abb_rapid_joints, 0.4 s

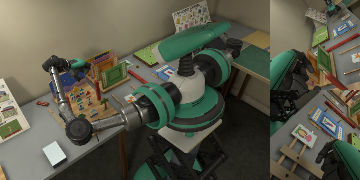R joints 46 82 -37 57 119 -103 -116, 375 -582 49, 0 1 -100, 0 100 1, 15, tips 17 26 107, 17 68 108, 6 43 74, -10 40 66, -21 39 60. L joints 83 77 -51 95 131 -82 -54, 477 290 261, 7 -26 -96, -23 94 -26, 17, tips 17 -24 107, 17 -69 108, 6 -43 74, -10 -41 66, -21 -39 60. Torso joints 194. Base. Camera -374 664 992, 56 -47 -68, -65 -76 0
T_ROB_R: MoveAbsJ [46.1,81.9,-36.9,56.8,118.6,-103.0,-115.6], vmax, fine, tool0;
T_ROB_R: g_MoveTo 14.8;
T_ROB_R: Set_thumb [17.1,25.8,106.5];
T_ROB_R: Set_index [17.1,67.7,108.0];
T_ROB_R: Set_middle [6.3,43.5,74.2];
T_ROB_R: Set_ring [-9.9,40.0,66.3];
T_ROB_R: Set_little [-21.4,39.2,59.9];
T_ROB_L: MoveAbsJ [83.2,76.6,-50.7,95.1,131.2,-81.9,-53.6], vmax, fine, tool0;
T_ROB_L: g_MoveTo 17.1;
T_ROB_L: Set_thumb [16.8,-24.2,106.6];
T_ROB_L: Set_index [16.9,-69.2,107.8];
T_ROB_L: Set_middle [6.4,-43.4,73.7];
T_ROB_L: Set_ring [-9.9,-40.6,66.3];
T_ROB_L: Set_little [-21.1,-38.7,59.8];
Set_torso [193.7];
Set_base [0.0,0.0,0.0];

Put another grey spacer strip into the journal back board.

T_ROB_R: MoveAbsJ [55.2,77.8,-41.7,47.2,112.4,-107.3,-120.1], vmax, fine, tool0;
T_ROB_R: Set_thumb [17.1,25.5,106.3];
T_ROB_R: Set_index [17.0,67.1,107.7];
T_ROB_R: Set_middle [5.8,43.5,74.3];
T_ROB_R: Set_ring [-9.9,40.1,65.9];
T_ROB_R: Set_little [-21.1,39.1,59.3];
T_ROB_L: MoveAbsJ [83.2,76.6,-50.7,95.1,131.1,-81.9,-53.6], vmax, fine, tool0;
T_ROB_L: g_MoveTo 17.3;
T_ROB_L: Set_middle [6.4,-43.1,73.3];
T_ROB_L: Set_ring [-9.9,-40.7,65.7];
T_ROB_L: Set_little [-20.8,-38.7,59.8];
Set_base [0.0,0.1,0.0];
